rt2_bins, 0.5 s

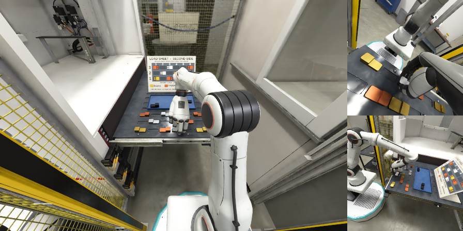R 495 114 39, 2 9 -100, -100 1 -2, 23, tips 21 45 176, 33 89 178, 9 90 177, -14 61 80, -31 59 72. Base. Head 0 42. Camera 25 157 562, 74 0 -67, 0 -100 0

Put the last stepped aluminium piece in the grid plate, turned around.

0 130 131 125 114 132 128 239 128 128 128 128 128 128 128 128 128 128 128 128 128 128 128 128 128 128 128 128
